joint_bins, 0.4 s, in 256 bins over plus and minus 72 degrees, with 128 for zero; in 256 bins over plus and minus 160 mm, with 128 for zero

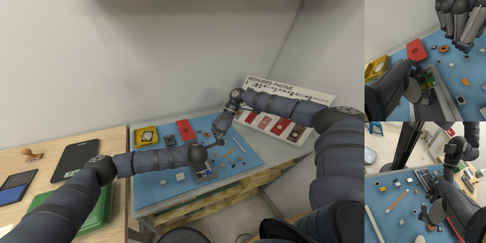R joints 86 58 -98 82 126 -87 -105, 475 -312 969, 0 0 -100, -56 83 0, 11, tips 18 28 107, 18 65 108, 6 43 74, -9 40 66, -21 39 60. L joints 62 -4 -92 92 22 -87 107, 461 -181 904, 6 -24 -97, -100 -9 -4, 28, tips 16 -17 107, 16 -76 108, 6 -44 70, -10 -41 61, -21 -39 55. Torso joints 741. Base. Camera 131 -21 1458, 71 -18 -68, -24 -97 0

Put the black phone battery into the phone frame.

128 128 128 128 128 128 128 30 128 128 128 128 128 128 128 128 128 128 128 128 128 128 128 132 129 130 133 132 124 128 75 128 128 128 128 128 128 128 128 129 128 128 130 129 128 129 128 128 128 128
